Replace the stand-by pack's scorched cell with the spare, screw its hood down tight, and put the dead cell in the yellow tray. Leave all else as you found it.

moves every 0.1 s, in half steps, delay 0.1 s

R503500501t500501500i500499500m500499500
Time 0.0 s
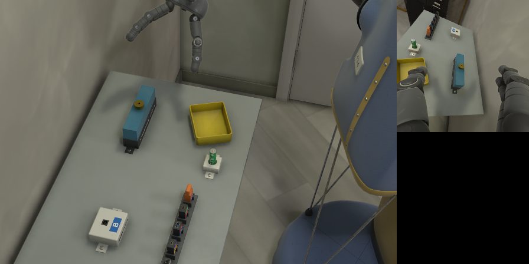C548 R482779574457557430410465526152t500408677i515590678m485590678e562777722

R500500500503500501500t500509500i500491500m500491500
R499500498509498501500t500512500i500488500m500488500
R499500496513498500500t500511499i500489499m500489499
R499500496515498501500t500508499i500490499m500490499
R499500496515498501500t500506500i500489500m500489500
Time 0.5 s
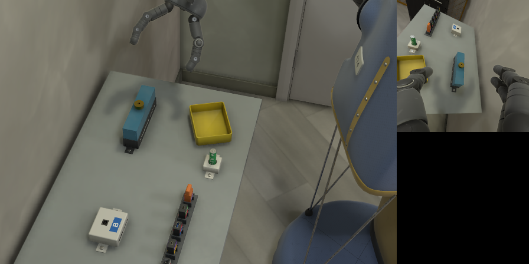C548 R481780573458562433410463523133t500421677i515576678m485576678e556777720

R501500496515496501500t500506500i500488500m500488500e448486475
R499500496513496500500t500506500i500488500m500488500e455478477
R499498496515498499500t500507500i500488500m500488500e453476479
R499500496515498499500t500508500i500488500m500488500
R499500496515496501500t500509500i500488500m500488500e455478477
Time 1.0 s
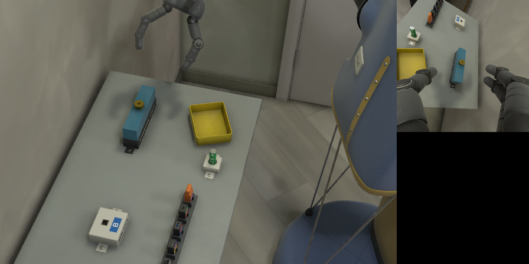C548 R481780572459569441410460515104t500431677i515558678m485558678e545772715

R499500496513496502500t500509500i500488500m500488500e458474476
R499498498515498499500t500509500i500488500m500488500e457470476
R499500496515498499500t500509500i500488500m500488500e456474474
R498500494515496499500t500510500i500488500m500488500e458474476
R499500496513496500500t500511500i500488500m500488500e465464476
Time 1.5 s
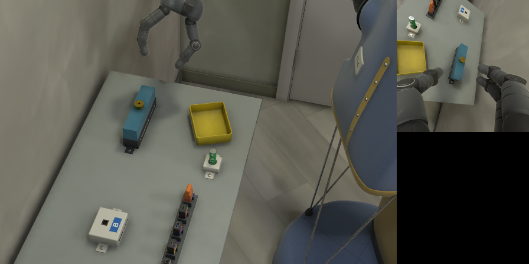C548 R480781571460576449410458507072t500446677i515540678m485540678e535764710

R499500496513496500500t500512500i500489500m500489500e470454480
R499500496515496499500t500512500i500495500m500495500e471448482
R499500496515496499500t500512500i500496500m500496500e470446480
R499500496513496500500t500512500e474446483
R497500497513496500500t500504499i500495499m500495499
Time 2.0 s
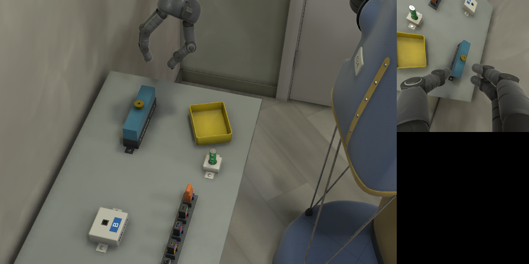C548 R479781569462582457409458498042t500464677i515529678m485529678e529750706

R499498496513496500500t500512496i500489497m500489497e477448480
R499504496515496499500t500505499i500497499m500497499e479440480
R499498496515496499500t500512497i500494498m500494498e478440478
R499500498514496498500t500497502i500506502m500506502e477452474
R499496498508498499500t500496502m500506502e485460480
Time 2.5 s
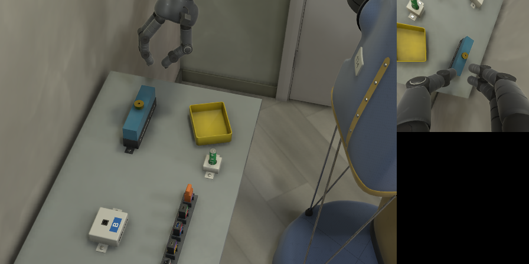C548 R478782568464587467409459490021t500477674i515521676m485521676e524735701

R503500501504498501500
R503500503
R501498504500500500500
R501500502i500501500
hold
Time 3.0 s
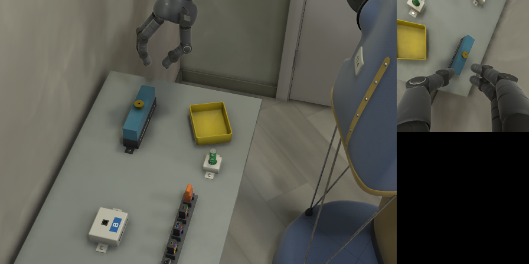C548 R478781568465588469410459487033t500471676i515527678m485527678e523729699

R504500501
hold
hold
R503500501
R493506492504502494500e477484476
R485512480510502486500e460460454
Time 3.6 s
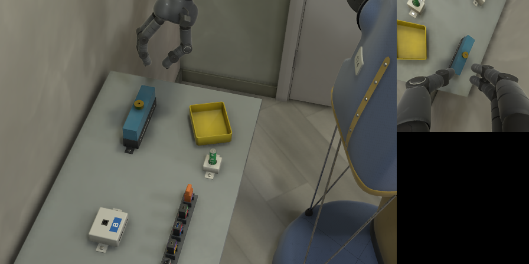C548 R478781568465588469409459488033t500471676i515527678m485527678e522729699

R476518466515502480500e445438428
R471524461518502477500e439430408
R470528459520502477500e437428396
R472532461522502476500e440434393
R474536466520504477500e446440391
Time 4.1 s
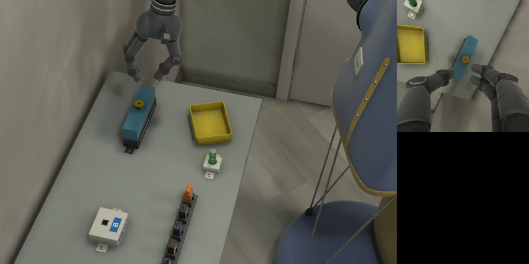C548 R472788559481597482404478485033t500471676i515528678m485527678e510713681

R478540471520504477500e451452396
R486538482517502482500e463460411
R495530491513502487500e476468432
R500516500e488482462
hold
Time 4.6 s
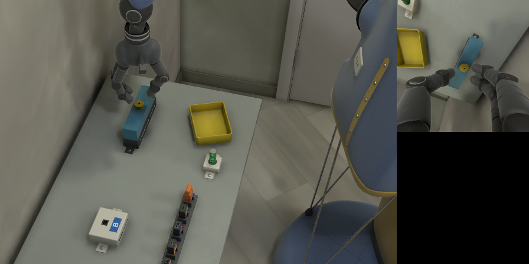C548 R467797553498600498401498485033t500471676i515528678m485527678e501698658

hold
hold
R502500499
R499502498e493498484
R497506497e492496482
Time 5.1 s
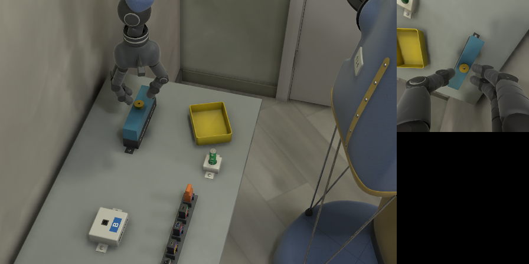C548 R467798553500600500401500486033t500471676i515528678m485527678e501697657

R499508496e494494481
R501510502e496490482
R503508501e497490484
R503508501e497490484
R503510501e497490484
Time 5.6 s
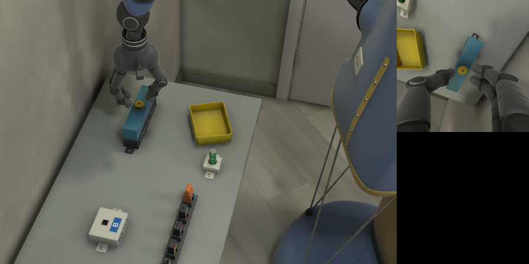C548 R466800552500600500401500486033t500471676i515528678m485527678e501693655

R501510504e497490484
R503508503e497490484
R503508501e496490482
R501508502e496490482
R501510502e496492482
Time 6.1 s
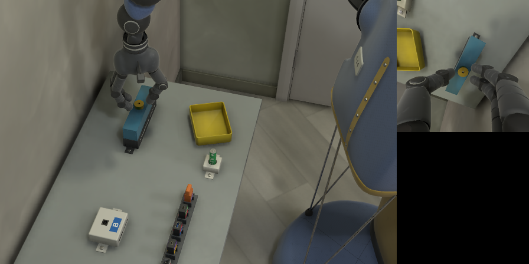C548 R466803552500600500401500486033t500471676i515528678m485527678e503689653

R503510503e494496483
R503508501
R501508502
R501510502
R503498503
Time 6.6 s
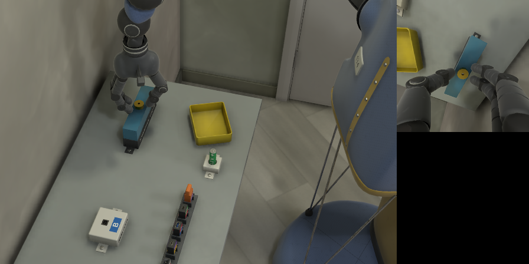C548 R466805552499600500401499486033t500471676i515527678m485527678e503686652

hold
R503500501
hold
hold
hold
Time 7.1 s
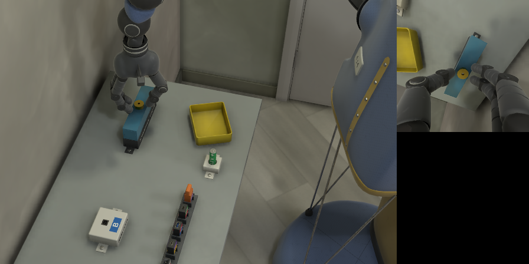C548 R466805552499600500401499486033t500471676i515527678m485527678e503687652

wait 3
R503498503t500505500i500495500m500495500
R503496503
Rt500505500i500495500m500495500
Rt500505500i500495500m500495500
Rt500505500i500495500m500495500
Rt500499500i500495500m500495500
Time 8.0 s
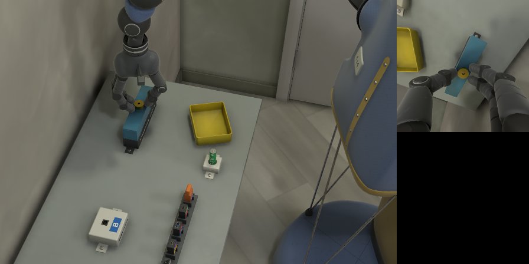C548 R466805552500600500401499486022t500477677i515522678m485521678e503686652

Rt500499500i500495500m500495500
Ri500495500m500495500
Ri500495500m500500499
Rt500504499i500498499m500497499
R503500503t500512496i500493497m500491497
R503500503500494500500t500515495i500491496m500488496
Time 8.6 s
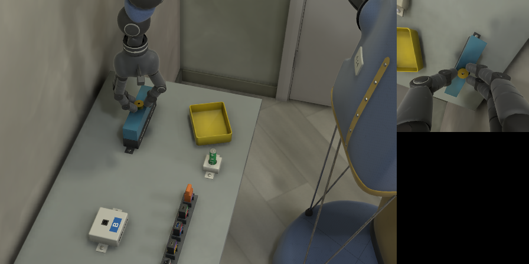C548 R466805552500600500401499486016t500478677i515516678m485517678e503686652

R501500504500460500500t500513495
R501498502500422500500t500513495i500490496m500488496e496490482
R501498502500404500500t500514495i500489496
R503498501500400500500t500516493i500488495m500486494e500484479
R501500502500400500500t500518493i500487495m500485494
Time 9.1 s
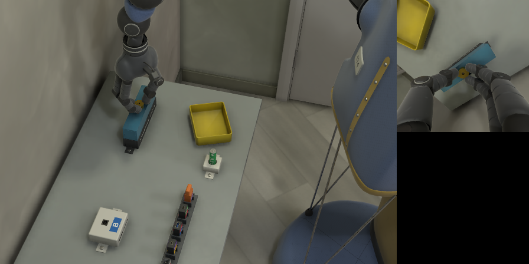C548 R466805553500600500424500435013t500479676i515515678m485515678e504684651

R503498501500402500500t500519492i500486494e500484479
R503498501500400500500m500485494
R503498501500402500500e499484477
R503498501498402501500
R503498501498402501500e501482477
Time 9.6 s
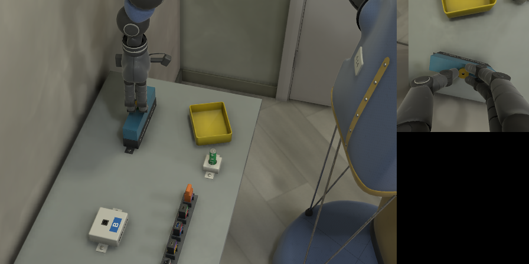C548 R466805553500600500504500400013t500480676i515514677m485515678e506678649

R503498501500400500500
R502498499500400500500
R502498499500402500500e498484475
R504498501498402501500
R504498501498400501500e501482472
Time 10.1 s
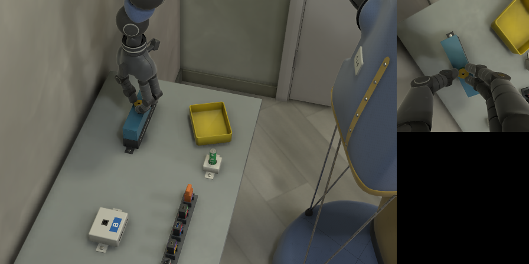C548 R466805553500600500581500442013t500479676i515514677m485515678e509672645

R504498501500400500500
R504498501500402500500e501482470
R504498501500402500500
R504498501500402500500e501484470
R504498501500400500500
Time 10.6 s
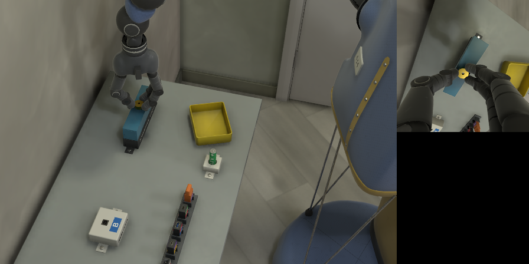C548 R466805553500600501596500529013t500479676i515514677m485515678e512665641

R504498501498400501500e501484472
R504498501498400501500
R505498503500402500500e502482468
R505498503500402500500
R504498501500402500500i500488495e502484466
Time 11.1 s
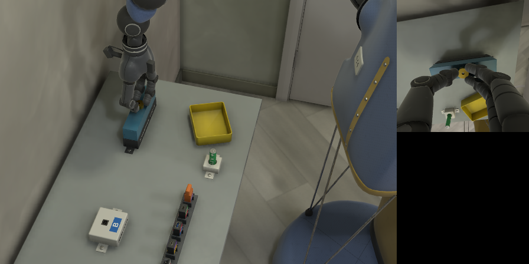C548 R466805553500600500535500594013t500479676i515514677m485515678e515658635

R505498503500402500500
R505498503500402500500e502484461
R503498503500402500500
R503498503500400500500
R503498503500400500500e502486460
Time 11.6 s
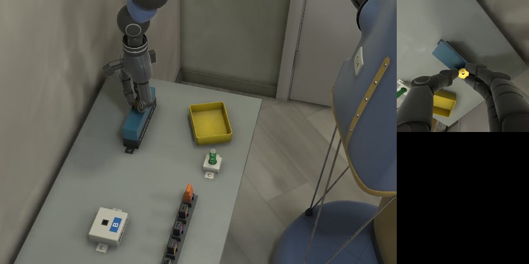C548 R466805552500600500448500585013t500480676i515514677m485515678e519652629

R503498503500402500500
R503498503500402500500
R503498503500408500500
R503498501500442500500
R501498502500478500500e487512492
